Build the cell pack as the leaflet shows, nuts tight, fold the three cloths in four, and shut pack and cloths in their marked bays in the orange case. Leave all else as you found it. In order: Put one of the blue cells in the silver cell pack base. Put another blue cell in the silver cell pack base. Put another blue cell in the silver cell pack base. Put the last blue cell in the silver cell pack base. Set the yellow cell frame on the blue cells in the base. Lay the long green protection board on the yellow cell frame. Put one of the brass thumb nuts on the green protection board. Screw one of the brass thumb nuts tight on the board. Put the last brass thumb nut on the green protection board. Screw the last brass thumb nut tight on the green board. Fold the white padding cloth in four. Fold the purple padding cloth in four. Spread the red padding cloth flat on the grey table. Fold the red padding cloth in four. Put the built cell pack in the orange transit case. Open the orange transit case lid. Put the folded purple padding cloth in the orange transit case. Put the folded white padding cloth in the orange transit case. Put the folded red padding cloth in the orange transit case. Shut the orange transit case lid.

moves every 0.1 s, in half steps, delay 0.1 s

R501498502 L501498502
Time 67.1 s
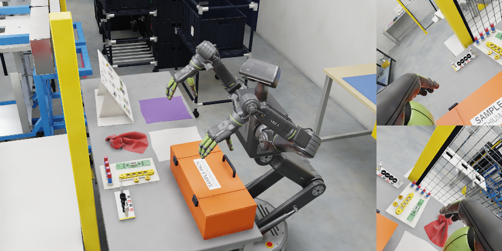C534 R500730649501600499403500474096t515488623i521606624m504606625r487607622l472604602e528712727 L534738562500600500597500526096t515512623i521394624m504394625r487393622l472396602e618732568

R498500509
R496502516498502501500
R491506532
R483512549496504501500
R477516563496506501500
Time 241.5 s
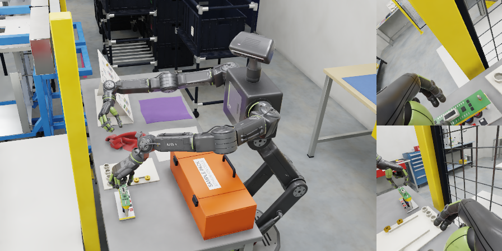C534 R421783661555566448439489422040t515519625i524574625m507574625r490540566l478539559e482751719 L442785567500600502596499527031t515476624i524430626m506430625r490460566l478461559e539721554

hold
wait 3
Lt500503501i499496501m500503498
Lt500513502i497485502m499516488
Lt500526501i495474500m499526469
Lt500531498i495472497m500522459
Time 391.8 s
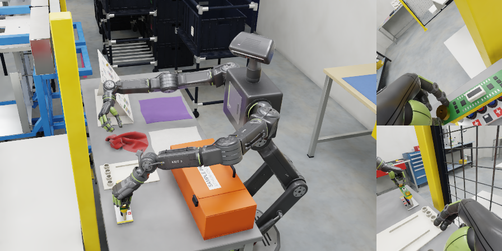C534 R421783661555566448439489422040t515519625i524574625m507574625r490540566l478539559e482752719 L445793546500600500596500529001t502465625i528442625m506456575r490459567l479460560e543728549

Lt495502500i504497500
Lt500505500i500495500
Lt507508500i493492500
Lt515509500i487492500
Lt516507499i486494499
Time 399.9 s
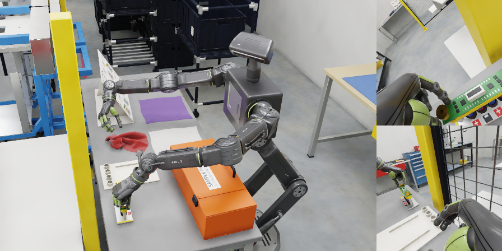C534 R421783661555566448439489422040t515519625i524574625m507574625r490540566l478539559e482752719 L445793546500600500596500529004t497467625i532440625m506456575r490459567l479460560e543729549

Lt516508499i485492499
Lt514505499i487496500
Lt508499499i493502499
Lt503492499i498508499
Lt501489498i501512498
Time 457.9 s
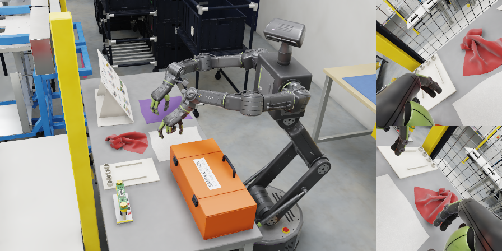C534 R472786704500600500422500437038t515520625i524573625m506573625r490540566l478539559e528753785 L487783652501600497595500531074t515498624i523408626m506409625r490460566l478461560e571718614

R488522493t500502500 L493514496500498500500t500495500i500504500m500505500
R488524493t500501500i500499500m500499500 L494516495498496501500t500495500m500505500
R489524493 L494516495498496501500t500495500i500509500m500505500
R489524493 L493516496498496501500t500496500i500504500m500505500
R488522495 L493514496t500496500i500504500m500505500
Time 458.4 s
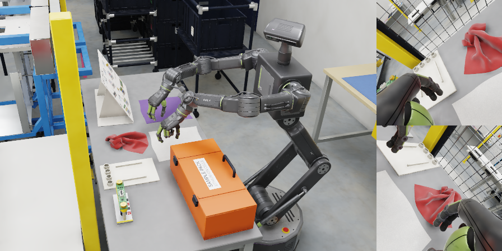C534 R468793702500600500422500437036t515521625i524572625m506572625r490540566l478539559e528756782 L485788651502600496594500534059t515491624i523416626m506416625r490460566l478461560e568721616

R490524495 L493514496498496501500t500496500i500504500m500505500e490506514
R494526495 L493516496t500496500m500505500
R498526499 L493514498498496499500t500496500i500504500m500505500
R498526501 L494516495t500496500i500505500m500505500
R500526500 L494518495500498500500t500496500i500505500m500504500
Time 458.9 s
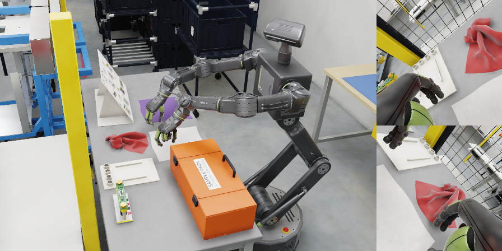C534 R466800701500600500422500437036t515521625i524572625m506572625r490540566l478539559e529759779 L482792650503600494593500537047t515485624i523421626m506424625r490460566l478461560e566723619

R499528498 L494522495500498500500t500496500i500506500m500503500
R499528498 L497534497498498501500t500496500
R500526500 L496544495i500503499m500502499
R500524500e501502496 L499550496t501486497i500508498m500507498r500500498l501500498
R500518500e501502496 L501548496t500496499i500502499m500502499r499500500l501500500
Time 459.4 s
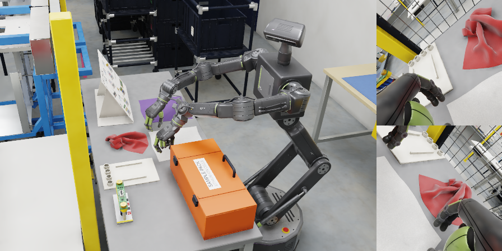C534 R465809701500600500422500437036t515521625i524572625m506572625r490540566l478539559e530763778 L480802648503600493592500538035t515479624i523429625m506429625r490460566l478461560e564729621

R501510502 L501538498t499501501i500498501m500498501r500500501
R504506501 L501524498r500500501l500500501
Lt499504501
R502500501 Lt500501500
L502498501
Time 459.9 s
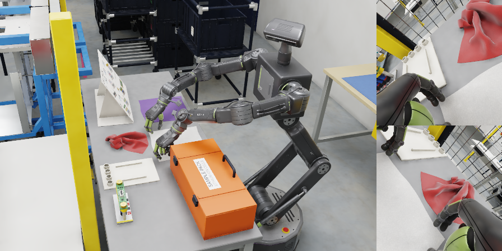C534 R465811701500600500422500437036t515521625i524572625m506572625r490540566l478539559e530764778 L480810648503600493592500538035t515478625i523428626m506428625r490460566l479461560e563734622

R502498499
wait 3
R502496499
hold
hold
R502496501
hold
R502500501 L502500499
R502508499 L504508499
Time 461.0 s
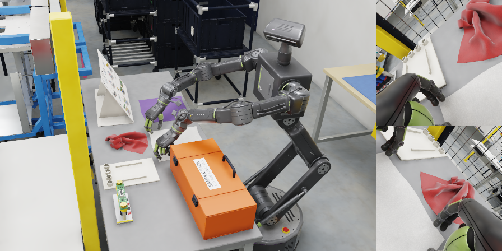C534 R465811701500600500422500437036t515521625i524572625m506572625r490540566l478539559e530764778 L480810648503600493592500538035t515478625i523428626m506428625r490460566l479461560e563734622

R502512499 L504510499
R502508501 L502508499
R502504501 L502504499
R502504501 L502504501
R502504499 L504504499
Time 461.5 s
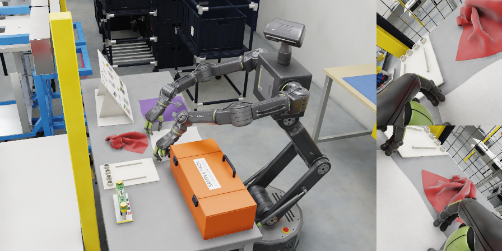C534 R465814701500600500422500437036t515521625i524572625m506572625r490540566l478539559e530765777 L480813647503600493592500538035t515478625i523428626m506428625r490460566l479461560e563736622

R502504499 L504504499
R502504499 Li501500500
R502506499 L504506499
hold
R502506501
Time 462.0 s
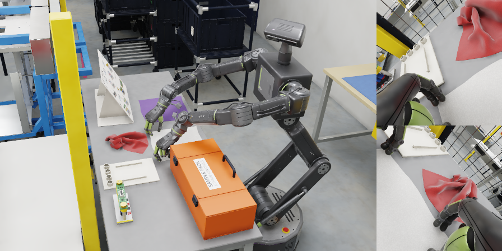C534 R465815701500600500422500437036t515521625i524572625m506572625r490540566l478539559e530765777 L480813647502600493592501538035t515478625i524428626m506428625r490460566l479461560e563736622

Rt501506499i500498500m500498500 L502506501t500499500i500501500m500501500
Rt501514497i499494499m500494498r500500498l501501498 L502508501
Rt502523494i499490498m499490497r500500497 Li500501500
R502506501i499490498m499491497l501501497 Lt500499500
Rt501512497i499492499m500493499r500500497 Lt500494499i500502500m500503499
R503504503t500500501i500496500m500498501r500500497l500500498 Lt501484497i499507499m500507498r500500497l500500498
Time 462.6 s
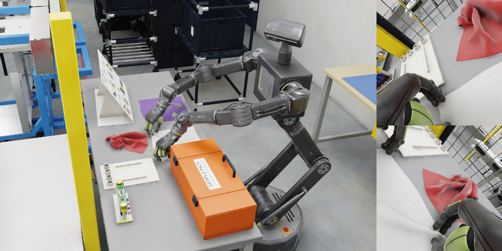C534 R465815701500600499422500437008t517541620i523564624m506563622r490540563l479540557e530766777 L479813647502600493592501539033t515478625i524430625m506429625r490460566l479461560e562736622

Rt499495503i500499501m500501502l500500498 L506506500t502476493i498511497m500511496
R503506503t499493503m500501501r500500497l500500498 Lt502481494m500509497r500500497l501500497
Rt499494503l500501498 Lt500494498i500505499m500504499r500500497
Rm500500501r499501498 L504502499t499505503i501499502m500499502r500500497l501499497
Rt500497501r499502500 L504504499t499508504i501498502m500498502r500500497
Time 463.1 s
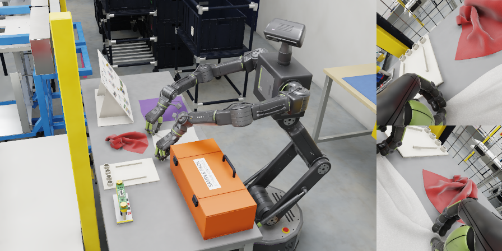C534 R465815700500600499422499437009t516538622i523561624m506562624r491540559l479540554e531766777 L480813647502600493592501538001t517456619i522440623m506440622r490460562l479461557e562736622

Rr500501501l500500501 Lt499507503r500500497l500500498
Rt499496501r500500502l500499502 Li500498502m500500501r500499498l500499498
Rr500499503l501499503 Lt500503501i500498501l500499499
Rt500496501i501501501m500501501l500500502 Lt500503501r500499500
Rt500494501i501503501m500503501r500500502l500500502 Lt500505501i501495501m500498500r500500502l500500502
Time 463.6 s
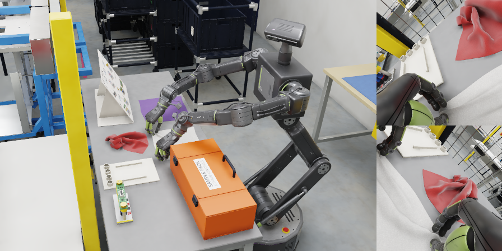C534 R465815700500600499422499437010t515536623i523562625m506562625r490541561l478540555e530766777 L480813647502600493592501538009t515464623i523441624m506438624r490459559l479459553e562736622

Rt500491502i501505501m501505501r500499503l500500502 Lt500508501i501492502m500495501r500501506l500500503
Rt499491501i500506500m501506500r500499503 Lt500509501m500494501l500501504
R503508503t499491501i500506500r500500502l500500502 L502508499t500508501i501491502r500500504l500500503
Rt500491501i500505500m500504500r500500502 L502508499t500506500i501491501r500500502l500500502
R502506501t500491501 Lt500504500i501490501l500500501
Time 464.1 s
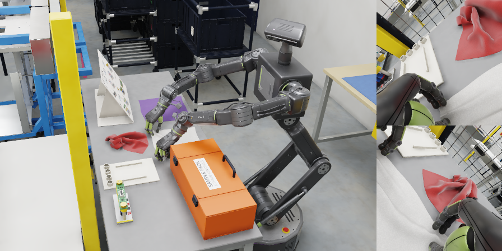C534 R465815701500600499422499437021t515531624i524566625m507567625r490540565l478540558e530766777 L480813647502600493592501538022t515472624i523438624m506433625r490460565l478460557e562736622

Rt500492501i500502501r500500501 L504506501i501491502
Rt500503500i500499500m500499500l501499501 Lt500495499i500499501m500502499l501501501
Rt502518496i499492499m499492498r500501498l501500499 Lt501483496i499506499m500507497r500499498l501501499
Rt503532489i498485496m499485495r500500497l501500497 Lt503470491i498513497m500513495r500500497l500500498
Rt504534484i498483494m499484493 Lt504469487i498516495m499514494l500500497
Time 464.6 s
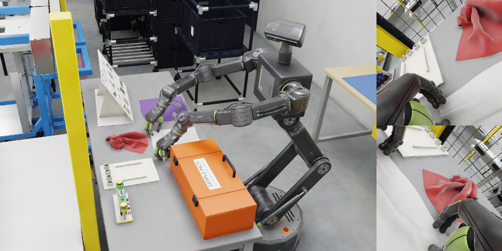C534 R465815701500600500422500437021t515531623i523567625m506567625r490540566l479539559e530766777 L480813647502600493592501538020t515470623i523435625m506435624r490460565l479460559e562736622

Rt502520491i499488496m500489496r500500497l501500498 Lt503477490i499512496m499511496r500500497
R504504505t501510496i499492498m500494498r500500497l501500498 Lt501490496i499508498m500505499r500500497l501499498
Rt501508497i499493498m500495499l500500498 L504504499t501496499i499506499m500501501l501499498
R503506503t500505499i499494499m500496499r500500497l500500498 Lt500501501i499504500m501499502r500500497l500499498
Rt500504499l500500498 L504506499t500502501r499500499l500500499
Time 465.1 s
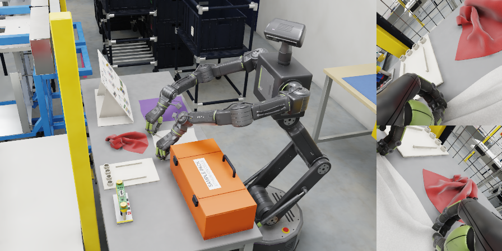C534 R465815701500600499422499437000t517546619i523561624m506559623r490540561l479540555e531766777 L480813647502600493592501538000t516451618i523443623m506446621r491460561l479460555e562736622

Rt500502500i500495499m500497499r500501497l500501498 Lt500507503i500500501m500497502r499500502l501500501
R503508503t500507497i499492498m500494498l500501498 Lt499512505i501497502m500495503r500500504l500501504
Rt500507497i499493498m500495498r500501498 Lt499513505i501496502m500495503r500501504
Rt501515493i498489496m499491496r499501499l500501499 Lt500504502i501497501m500499501r500500504l500501504
Rt502520490i498486495m499489495 Lt501494498i500501500m500504499r500499501l500500501
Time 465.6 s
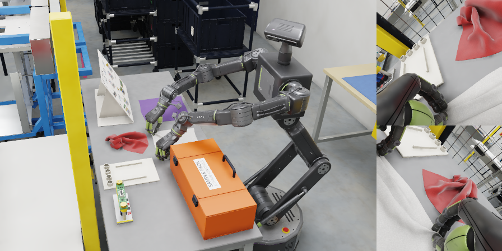C534 R465815701499600499422499437000t517545620i523561624m506558623r490541558l479541552e531766777 L479813647502600493592501538004t515462623i523444624m506441625r490460563l479460557e562736622

Rt503525486i498483494m499486493r500501499l500501499 Lt501486495i500504499m500508497r500499498l500500498
Rt503527484i498482493m499485492r500501499 Lt502481492i499507497m500510495l501500497
Rt503528484i497481493 Lt503476487i498511495m499512493r500500497l501499498
Rm499484492r500501499 Lt504476487i498512495m499511494r500500497l501499498
Ri497481492 Lt504474485i497514494m499512494l500500498
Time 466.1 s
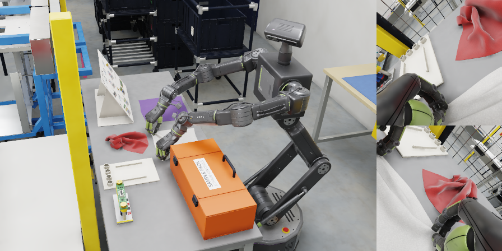C534 R464815701499600499422499437000t517546621i523560625m505558624r490542556l478542551e531766777 L479813647502600493592501539000t516453620i523446623m506448622r490460562l479460556e562737622

R501506504t504529483i498480492m500483492 Lt504475485m500512494r500500497l500500498
Lt504475484i496515493r500499497l500500498
R500498500500500500500i498479491 L500498500500500500500t500508505i500500502m502497504r500500507l500501506
Rt503530482 Lt500509506
Rt503531482i496479491m496483491 Lt500509506i500502501m503495505
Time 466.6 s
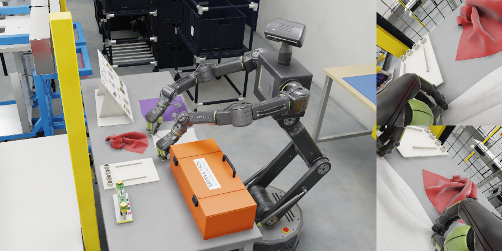C534 R464815701500600499422499437000t518545621i524560625m509557624r490543556l478542551e531766777 L479813647502600494592501539000t515447619i524446624m504454620r491460560l479460554e562736622

Lt499504503i500506500m501499503
Rm497482490 Li500507499m501501502
R502500501 L504504501t498503502i499508498
Ri499478491 Lt500491496i496511496m500504498r500500498l500500499
Rt505531481 Lt502474487i493518493m498511493r500500497l501500497
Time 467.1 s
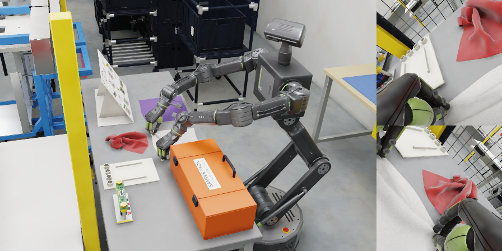C534 R464815700500600499422499437000t515545621i521560625m504556624r490543556l478542551e531766777 L479813647502600494592501539000t517452624i526447626m506455624r490460566l479461560e563736622

L504502501t502473486i493518492m498512492r500500498l501500498
L502496501t500485493i495511495m499504496
Rt504532481 L502490501t498506500i496500499m501490502r500500502l500500501
L502486501t499518502i499491500m501485503l500500502
Rm500482490 L503488503502500501500i499492501m501483505
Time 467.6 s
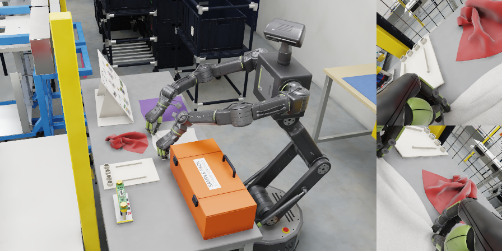C534 R464815701499600499422499437000t516545622i524559625m504556625r490543556l478542551e531766777 L479812647502600494592501538000t516447622i525451625m505458620r490460564l479461558e563736622

L504492505t499520504i500489501m501482506
L504496505502500501500t499521505m501481507
L504498505t498514502i499493500m500488503
L504498505502500501500t500509501i499493500m500492501
L502498506504500501500
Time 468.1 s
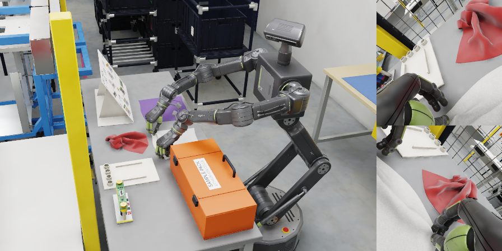C534 R464815701499600499422499437000t518545622i524559626m509556625r490543556l478542551e531766777 L480811649501600495592501538014t515468624i525438626m506438625r490460566l479461560e563735621

L504498505t500506500i500494500m500494500
L504498505502500499500
L504498505502500501500t500506500i500495500m500494500
L504498505502500501500t500504500m500496500
L504498505502500501500t500504500i500496500m500496500
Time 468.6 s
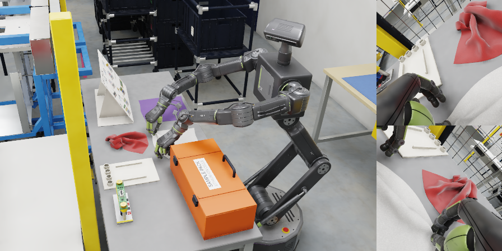C534 R464815701499600499422499437000t518545622i524559626m509556625r490543556l478542551e531766777 L480811650501600498592500538031t515476624i524430626m506430625r490460566l479461560e563736621

hold
L503498503502500499500t500502500
hold
hold
hold
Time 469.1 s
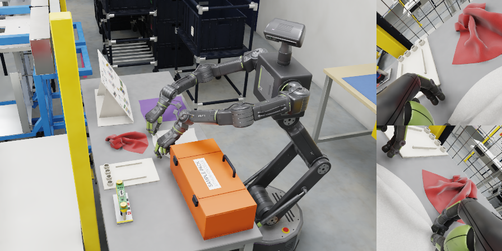C534 R464815701499600499422499437000t518545622i524559626m509556625r490543556l478542551e531766777 L480811651501600500592499539039t515480624i524426626m506426625r490460566l479461560e564736620

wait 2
L502504499
L502508499
Rt503533480i495478490 L502508501
L502504501
L502504501
Rt502535480i491482492m495481489 L502504499
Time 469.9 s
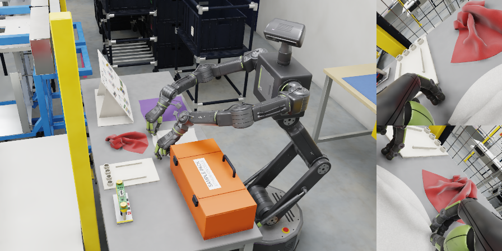C534 R464815701499600499422499437000t519544622i529556625m509556625r490543556l478542551e531766777 L480813651501600500592499538039t515480624i524426626m506426625r490460566l479461560e563737620

Rt503535479
Lt500497500i500502500m500501500
Rm497480489 L502506499t501493499i499504499m500503499r500500499l500500499
Lt501488498i499506499m500505499r500500497l500500497
L502504499t501484496i499509498m500508498
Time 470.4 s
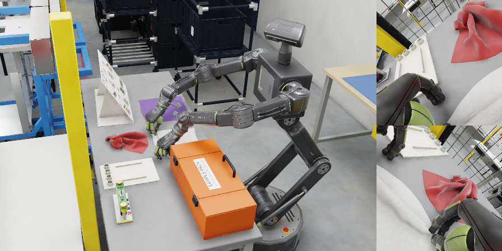C534 R465815700500600499422499437000t516544623i527554624m507556625r490543556l478542551e531766777 L480813651500600500592500538037t515479624i524427626m506427625r490460566l479461559e563737621

Ri493484492 L501504498t501490498i500505499m500505499r500500497l501500497
Rm500481489 Lt501491498i500506499m500505499r500500497l501499498
Lt500498500i500503500m500502500l501499498
Ri494483492 L504502499t500495499i500505499m500504499r500500497l500500498
L501502498t500499500i500502500m500502500r499500497l500500498
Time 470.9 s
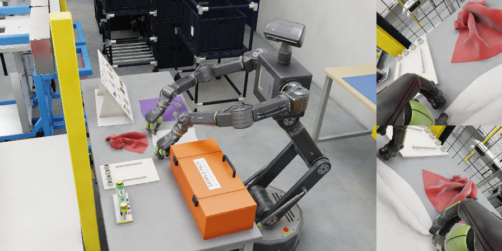C534 R464815701499600499422499437000t515544623i526554624m506556625r490543556l478542551e531766777 L480813651500600500592500539012t516463621i523436624m506435623r491460561l479460555e563738621

L501504498t500495499i500504499m500504499l500500498
Ri493489495 Lt500499501i500501501m500501501r500499497l500499498
Ri495492496 L504504499t500496499i500503500m500503499r500499498l500499498
Ri495491495 L504504499t500500501i500502501m500501501r500499498
Rt506531481i497489494 L503504497t500495499i499504500m500504499r500499499l500499499
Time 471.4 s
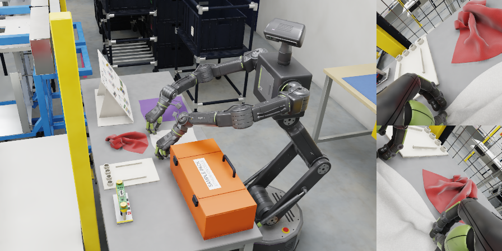C534 R465815701500600499422499437000t515548621i523549623m506556624r490543556l478542551e531766777 L479814650500600500592500538005t516460621i523440624m506439623r490459557l479459552e563738621

Ri496489494 Lt500499500i500502500m500502500l500499499
L504506499t500495498i499504499m500504499r500498499
Rt505530481i495491495 L502504499t500499500i500502500m500502500
Ri496490495 L504504499t500497499i500503500m500503500
Ri496489494 L504504499t500495499i500503500m500503500r499499500
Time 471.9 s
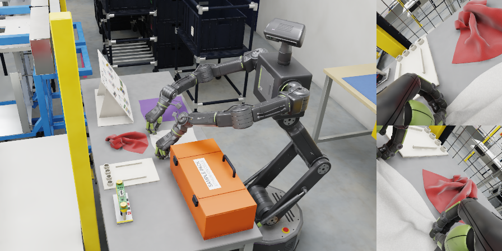C534 R464815701500600499422499437000t515549621i523549623m506556625r490543556l478542551e531766777 L479814650500600500592500538000t516456620i523444623m506444623r490457556l478458551e563738621

Ri497488493 Li499504499m500503499
Rt506530481i497486493m499479489 L504506499t500499500i500502500m500501500
Lt501496499i499504499m500502499
Ri497488494 L503504497t500499500i500502500m500501500r500500499
Ri496493496m500478488 Lt501493498i499504499m500503499
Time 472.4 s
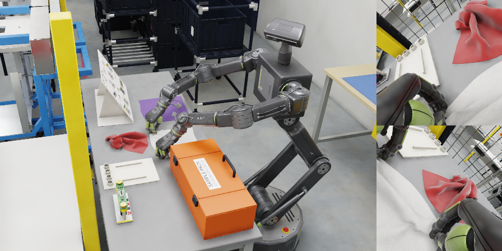C534 R465815701500600499422499437000t515552620i524545621m505557626r490543556l478542551e531766777 L479814650500600500592500538000t516455621i523446624m506446623r490457556l478458551e563738621

Rt505526483 L503506497
Li499504499
L503506497t501493497i499504499m499503499r500500501
Ri495492496
L503504497i500504499
Lm500503499
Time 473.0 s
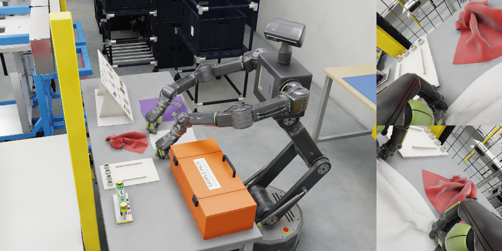C534 R464815701499600499422499437000t515554620i523547622m505557626r490543556l478542551e531766777 L478813650500600500592500538000t515454621i523447624m505447623r490457556l478458551e563738621

Ri497489494
L504506499t501492498
Lt501492497i499504498
R502498499 L502498499500500500500m500503499
Lt502491496i499505498m500504498
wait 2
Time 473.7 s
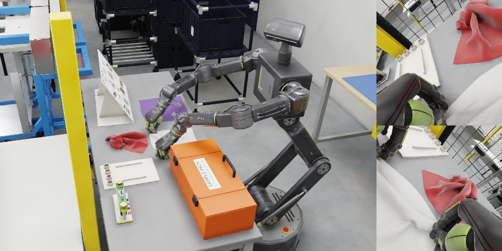C534 R464815700500600499422499437000t515555619i523547622m504558626r490543556l478542551e530766777 L478813649500600500592500538000t515454621i524447624m506447623r490457556l478458551e563738621

Lt501492497
R502498501 L502498501
R502494501 L502494501t500504503i500501501m501501502r500503510l501503509
R502490501 L502488501
R502484499 L502484499t500502502i500503501m500502501
R502480499 L502482499t499497501i500504500m500505500
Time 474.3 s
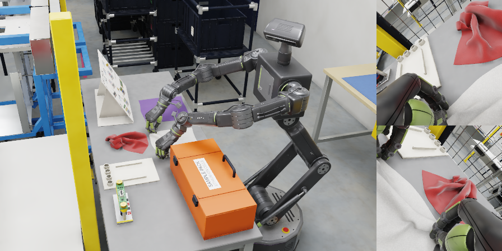C534 R464814701500600499422499437000t515555619i523547622m504558626r490543556l478542551e530765777 L478812649500600500592500538000t516457624i524447625m507448625r490460565l479461558e563738621

R502478501 L502480499i499505499m500505500
R502480501 L502480501t499495500i499506499m500505500
R502482501 L502482501t500491497i498507498m499506497r500500499
R502482499 L502484499t500499499i499501500m499500499l500500499
R500484500 L502484499
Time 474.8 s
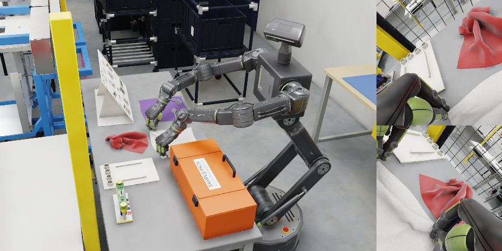C534 R465809701500600499422499437000t515555619i523547622m504558626r490543556l478542551e530764778 L478808649500600500592500538000t515457626i524450626m507450626r490460566l479461559e564735620

R502488499 L502488501t500499499l500499500
Lm500500499r500500501l500500501
L502496499t500498499m500501499
Lt500497499i500501499
R502498501 Ll501500500
Lt500496499r500500499l501500499
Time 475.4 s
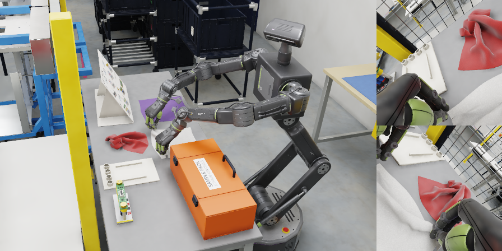C534 R464807700500600499422499437000t515555619i523547622m504558626r490543556l478542551e529763778 L478806649500600500592500538000t515458625i524449626m506449626r490460566l478461560e564734620

Lt500496499
Lt500496499l500500499
hold
Lt501497499
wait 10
Lt500497498
hold
Lm500501499
Lt500495499m500502499r500499499
